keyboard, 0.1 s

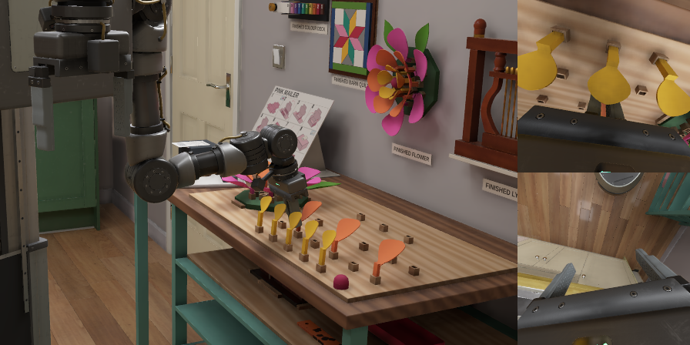R -206 172 907, 0 100 0, 59 0 81, 110. L 101 538 1764, 24 96 12, -45 0 89, 9. Base. Camera 1432, 1 23 97, 100 -2 0

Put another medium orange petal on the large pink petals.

L> r5 w1 x1
